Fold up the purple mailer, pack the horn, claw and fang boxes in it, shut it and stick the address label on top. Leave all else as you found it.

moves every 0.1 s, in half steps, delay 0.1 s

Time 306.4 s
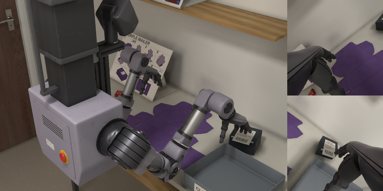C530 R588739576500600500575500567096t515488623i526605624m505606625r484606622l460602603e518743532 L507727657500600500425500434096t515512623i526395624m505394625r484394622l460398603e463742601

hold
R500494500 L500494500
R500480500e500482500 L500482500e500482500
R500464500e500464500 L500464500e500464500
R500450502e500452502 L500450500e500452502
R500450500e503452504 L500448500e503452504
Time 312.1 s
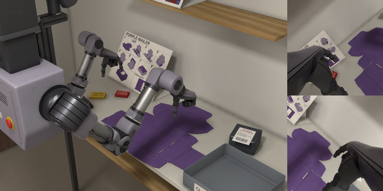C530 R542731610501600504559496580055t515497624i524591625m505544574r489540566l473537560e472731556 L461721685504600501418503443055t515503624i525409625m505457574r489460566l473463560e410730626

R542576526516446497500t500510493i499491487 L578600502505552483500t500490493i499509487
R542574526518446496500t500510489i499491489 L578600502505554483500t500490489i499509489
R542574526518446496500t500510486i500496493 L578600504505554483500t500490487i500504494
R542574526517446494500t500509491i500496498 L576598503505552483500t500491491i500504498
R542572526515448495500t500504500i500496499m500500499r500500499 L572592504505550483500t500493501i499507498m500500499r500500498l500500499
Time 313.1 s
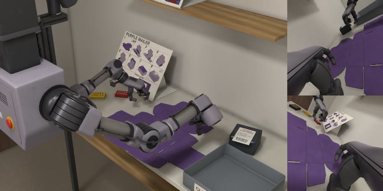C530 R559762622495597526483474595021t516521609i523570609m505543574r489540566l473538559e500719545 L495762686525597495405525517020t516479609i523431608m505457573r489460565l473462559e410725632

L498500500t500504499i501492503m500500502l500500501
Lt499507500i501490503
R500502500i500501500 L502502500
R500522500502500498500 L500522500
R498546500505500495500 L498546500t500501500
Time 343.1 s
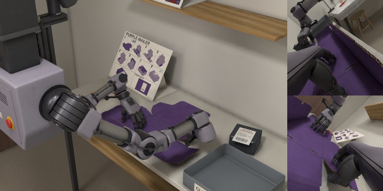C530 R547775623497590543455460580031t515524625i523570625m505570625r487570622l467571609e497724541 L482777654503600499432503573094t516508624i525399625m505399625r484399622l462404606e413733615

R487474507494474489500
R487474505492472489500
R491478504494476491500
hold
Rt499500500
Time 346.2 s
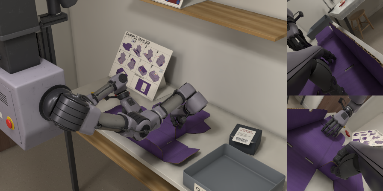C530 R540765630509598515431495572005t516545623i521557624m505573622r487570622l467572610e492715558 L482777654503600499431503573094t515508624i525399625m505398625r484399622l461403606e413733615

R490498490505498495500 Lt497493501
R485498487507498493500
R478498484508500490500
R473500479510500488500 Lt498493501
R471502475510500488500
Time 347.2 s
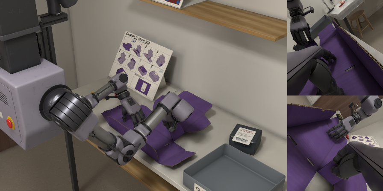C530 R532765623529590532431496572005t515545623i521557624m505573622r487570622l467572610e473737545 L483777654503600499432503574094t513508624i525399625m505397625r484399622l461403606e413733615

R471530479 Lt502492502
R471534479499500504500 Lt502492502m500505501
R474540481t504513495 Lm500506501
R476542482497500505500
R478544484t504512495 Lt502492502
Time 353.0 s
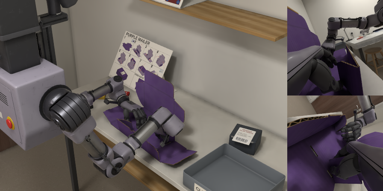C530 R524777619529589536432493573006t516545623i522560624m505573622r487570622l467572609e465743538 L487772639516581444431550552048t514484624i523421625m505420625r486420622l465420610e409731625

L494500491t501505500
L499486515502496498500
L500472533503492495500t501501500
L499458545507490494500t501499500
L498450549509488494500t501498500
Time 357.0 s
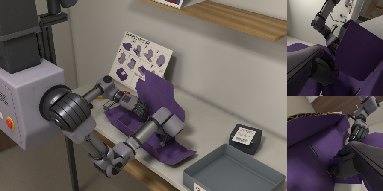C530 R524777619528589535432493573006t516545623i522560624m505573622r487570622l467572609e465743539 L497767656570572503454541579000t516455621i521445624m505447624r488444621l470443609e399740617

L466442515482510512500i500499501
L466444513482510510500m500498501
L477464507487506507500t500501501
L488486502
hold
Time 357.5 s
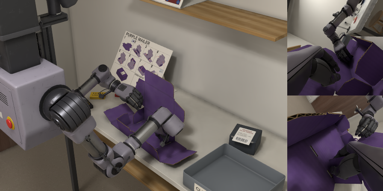C530 R524777619528589535432493573006t516545623i522560624m505573622r487570622l467572609e465743539 L490755658564576490456547576004t515463624i521444625m505444625r488444621l470443609e397737625

hold
hold
hold
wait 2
R497532496 L496502499498500500500 B500501499
R498532498493498504500 L494502499498498500500 B501503495
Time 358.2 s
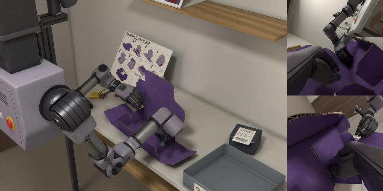C530 R524777619528589535432493573006t516545623i522560624m505573622r487570622l467572609e465743539 L490755658564576489456548576003t515463624i521444625m505444625r488444621l470443609e397737625

R496532501493496504500 L489502498500496500500 B501507491
R496532501495496503500 L489500498500496500500 B502510488
R496532501495496503500 L487500498500494500500 B502513486
R496532503493494504500 L487500498500494500500 B502514484
R496532503492494502500 L485502497500494502500 B502514483
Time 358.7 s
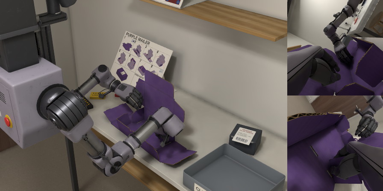C530 R524777619528589536432492573006t516545623i522560624m505573622r487570622l467572609e464742540 L490755658564576489456548576003t515463624i521444625m505444625r488444621l470443609e395739627

R496532503493494504500 L487500498500494500500 B502514483
R496532503493494504500 L489502496500494500500 B502513484
R498532500495496503500 L489502498500494500500 B502511487
R498532498495496503500 L491502498 B501508490
L494502499500498500500 B501505494
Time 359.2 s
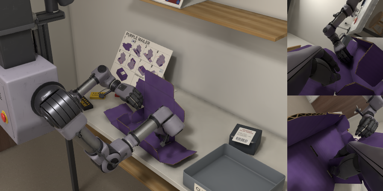C530 R524777619528589536432492573006t516545623i522560624m505573622r487570622l467572609e462741544 L490755658564576489456548576003t515463624i521444625m505444625r488444621l470443609e392742631

hold
hold
hold
R498510498500500500500 L479498517498500511500t500502500i500498500m500498500r500498500l499498500
R498518498 L458496535497498523500t500506500i501495500m500494500r499494500l499494500
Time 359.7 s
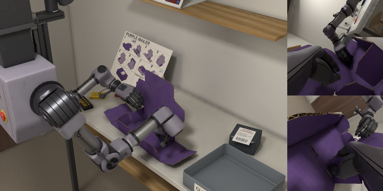C530 R524777619528589536432492573006t517545623i522560624m505573622r487570622l467572609e462741544 L490755658564576489456548576003t515463624i521444625m505444625r488444621l470443609e392742632

L436490558495498536500t500509500i501492500m500491500r499491500l498491500
R498518502 L425490570493498544500t500510500i501490500m500489500r499490500l498490500
Rl500501500 L416490578492498549500t500511500i501489500m500489500r499489500l498491500
L412496579492498551500t500511500i501489500m500489500r499489500l498490500
L428520568497498544500t500511500i501489500m500490500r499489500l498490500
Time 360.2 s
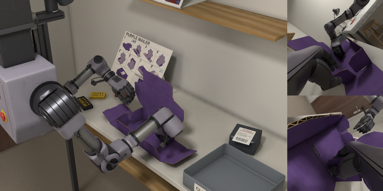C530 R524777619528589537432492573006t516545623i521558624m505573622r487570622l467572609e462741544 L474754672537592485441535573028t515474625i522432625m505431625r487431621l467431610e388736645

L447548552500498533500t500511500i501489500m500490500r499490500l498489500
L469572529502498522500m500493500
L486578511504500511500
L496574501
L500562498
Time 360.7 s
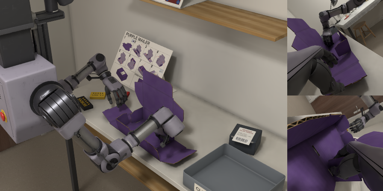C530 R524777619528589537432492573006t516545623i521558624m505573622r487570622l467572609e462741544 L461766684513598485433520572055t515488625i524418625m505418625r486418621l464417610e389732651

L509536486497500496500
L521514471492500491500
L527488462492500491500
L532466457494500493500t501500500
L537452450493500493500
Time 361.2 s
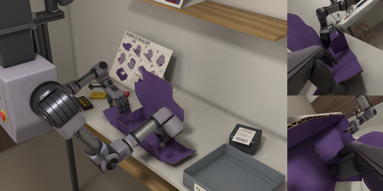C530 R524777619528589537432492573006t516544623i521558624m505573622r487570622l467572609e462741544 L465773679517597482434525571059t514492624i524417625m505417625r486418621l464417610e390734647

L535446450493500493500t501497500
L533440450490500492500
L532436449487500488500t501496500
L536440446485500487500t501494500
L539450443485500487500t501493500
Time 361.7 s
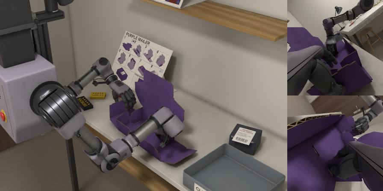C530 R524777619528589537432492573006t516545623i521558624m505573622r487570622l467572609e462741544 L474758666524594475436534569061t514493624i524417625m505417625r486418621l464417610e393736642

L544464436485500487500t501493500
L548478433485500489500t502494500
L543494440488500492500
L533502452493500495500
L517504474495500497500t501500501
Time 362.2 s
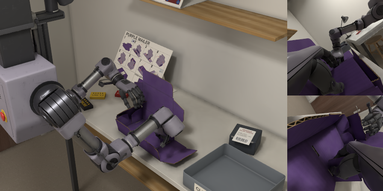C530 R524777619528589537432492573006t516545623i521558624m505573622r487570622l467572609e462741544 L486749650533588465441548564053t515486624i524417625m505417625r486418621l464417610e400738634

L506502489
Lt501499500
hold
L496502501t500498500i500502500m500502500r500502500l500501500
R498522498 L482490514498502498500t500496500m500501500l501502500
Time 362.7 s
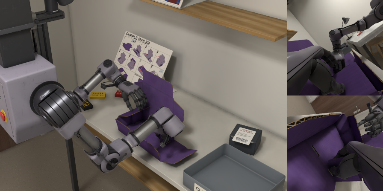C530 R524777619528589537432492573006t516545623i521558624m505573622r487570622l467572609e462741544 L488749647534587463441550564056t515489624i524417625m505417625r486418621l464417610e401738631

R498526498 L462476532497506496500t500489499i500506500m500503499
L440464557495508497500t501481497i499510499m500505499
L423462575495508495500t500502500i500499500m500501500
L414476591495504495500t500510501i500496500
L412494598493502495500t500512501
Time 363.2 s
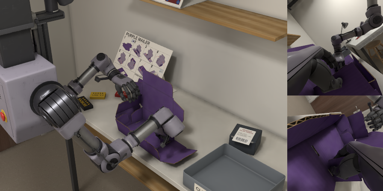C530 R524777619528588537432491573006t516545623i521558624m505573622r487570622l467572609e462741544 L478742657534585460446553565037t515476623i523425625m505422625r486419621l465419610e392736644

L416510599493500497500t500504500
L423522591495500497500
L434542577
L448560557
L485566515499500496500
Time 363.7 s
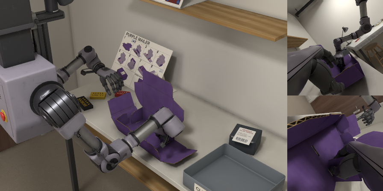C530 R524777619528588537432491573006t516545623i521558624m505573622r487570622l467572609e462741544 L458745681537582456448558563052t515487624i523420625m505420625r486419621l465419610e376727660

L521556473502500489500
L546540444505500483500
L552528434506502478500
L550516437508502478500
L549514439509500482500m500499500
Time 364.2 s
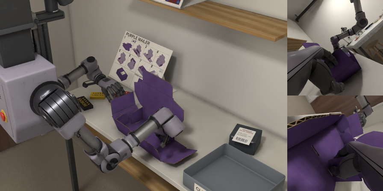C530 R524777619528588537432491573006t516544623i521558624m505573622r487570622l467572609e462741544 L465758673547577457457563565052t515487624i523420625m505420625r486419621l465419610e380734652

L547514439513498493500
L543514440515494505500
L524512438509484513500
L501512434501472516500
L481514426493460518500i501494501
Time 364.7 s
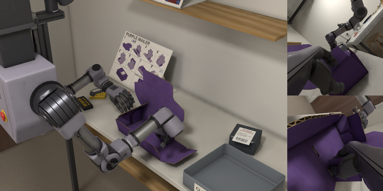C530 R524777619528588537432491573006t516544623i521558624m505573622r487570622l467572609e462741544 L474760660550580467455557568050t515487624i523425624m505419625r486419621l465419610e382740641

L467512427487454517500i500495501
L457504441485452515500i500499501
L459502451485454517500m500501500
R495526497 L483502458488464519500
L511504465488478521500i500502500m500503500
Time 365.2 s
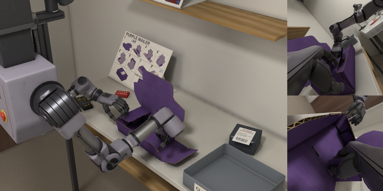C530 R524777619528588537432491573006t516544623i521558624m505573622r487570622l467572609e462741544 L468761645549584478425554539054t515487624i524417626m505418625r486419621l465419610e366751617

L529508482488490523500
L532510498486496523500
L527512511488500521500t500499500m500501501
L522516516487500517500
L511522512491500514500
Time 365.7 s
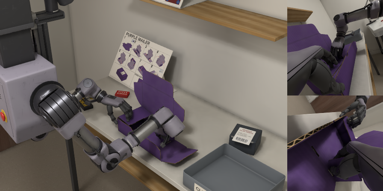C530 R524777619529588537432491573006t516544623i521558624m505573622r487570622l467572609e462741544 L473763641536589473413543525053t515488624i524419626m505420625r486419621l465419610e379751609

L499526506494500509500t499498501m500499500r500501501
L496522503495500507500t497497500
Lt496497500
Ll501503500
Lt495498500
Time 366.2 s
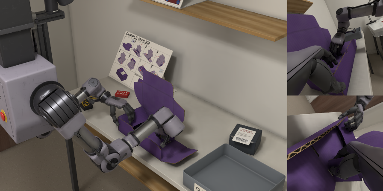C530 R524777619529588537432491573006t516544623i521558624m505573622r487570622l467572609e462741544 L475766643529590468410537523052t518487625i524419626m505420626r486419622l464417609e382750612

Lt494500500i500499500m500498500r500498500l500501500
L495508497500502500500t494505500i500495500m500494500r499494500l500498501
L491508498500504498500t494506500l500499501
L489510504499512496500t494506499l500501501
L484510513503524493500t496505499l500500501
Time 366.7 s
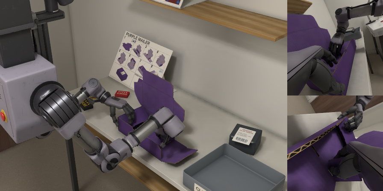C530 R524777619529588537432491573006t516544623i521558624m505573622r487570622l467572609e462741544 L474766642529590468410538524060t515490625i524415626m505415626r486415622l464414609e382750612

L484510520506534489500i500499500
L487508525509542486500
L498508529511542483500t500500499l500501500
L511508533513538485500t503499500r500502499
L519508533514532487500t504498501
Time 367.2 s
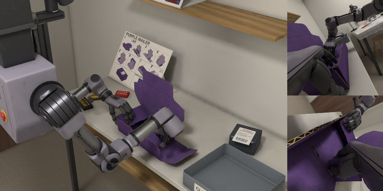C530 R524777619529588537432491573006t516544623i521558624m505573622r487570622l467572609e462741544 L472768647529589465426544551066t511495624i524414626m505413626r486412622l464414610e383747626

L522506530514524489500r500502500
L524506528514516491500m500502499r500502500
L521506524513510495500
L513506516508506498500r500501500
Li500504500m500503500
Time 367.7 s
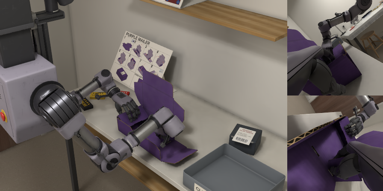C530 R524777619529588537432491573006t516544623i521558624m505573622r487570622l467572609e462741544 L479769654531590469443543570066t515493625i524411626m505412625r486414621l464414610e394740634

Lr500499500
Li500505499m500504500
L496504501502498502500i500501500m500501501r500502500l500501500
L499500496507498503500t500497499i500500501m500500501r500505500l501504500
L504498489511498506500t500497500i500500501l501504500
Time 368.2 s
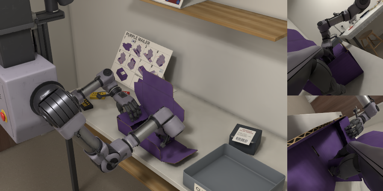C530 R524777619529588537432491573006t516544623i521558624m505573622r487570622l467572609e462741544 L480769655531591471444542571067t515493625i524410625m505411625r486414621l464415610e395739634

L505500485516498507500t500496500r500500501l501504500
L502506487518498509500t500495500i500499500r500498500l501504500
L498508490518498511500
L498508490518498511500t500496500i500499500l501503500
L496510493516498509500t500496500i500499500l501503500
